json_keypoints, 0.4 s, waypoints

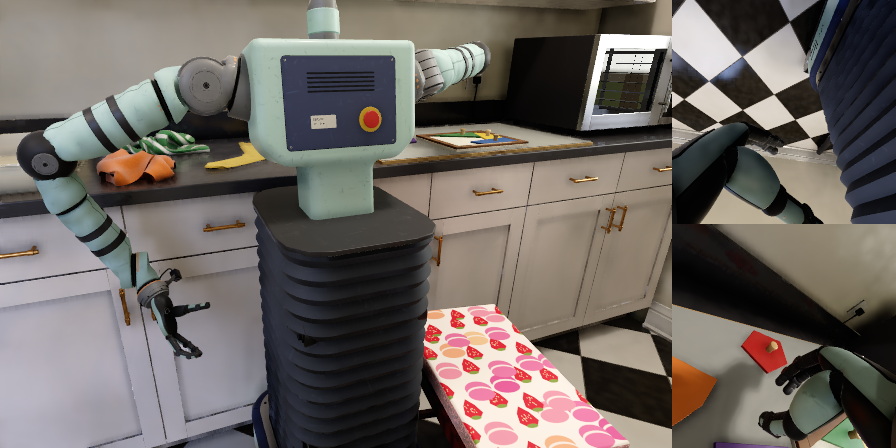R 553 -437 989, 4 -4 -100, 66 -75 6, 32, tips 13 17 104, 18 62 105, 3 61 105. L -40 306 670, -59 -81 -3, 38 -31 87, 81, tips 13 10 103, 18 -89 104, 3 -89 105. Base. Camera -840 304 1201, 87 -32 -37, -35 -94 0
{"right": {"points": [548.0, -432.7, 1108.5, 535.8, -417.9, 987.3, 569.8, -457.0, 990.2], "thumb": [13.1, 17.1, 104.1], "index": [18.2, 61.9, 105.0], "middle": [3.4, 61.4, 104.9]}, "left": {"points": [30.2, 403.2, 673.7, -21.0, 290.4, 713.6, -59.1, 321.5, 625.8], "thumb": [12.7, 10.3, 103.3], "index": [17.8, -89.0, 104.3], "middle": [3.4, -89.5, 105.3]}, "base": [0.0, 0.0, 0.000]}

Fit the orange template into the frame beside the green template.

{"right": {"points": [587.4, -341.8, 1094.3, 575.1, -325.5, 973.2, 606.0, -367.5, 975.6], "thumb": [13.2, 16.8, 104.1], "index": [18.2, 62.7, 105.0]}, "left": {"points": [30.1, 403.4, 673.7, -21.0, 290.5, 713.5, -59.1, 321.7, 625.8]}}
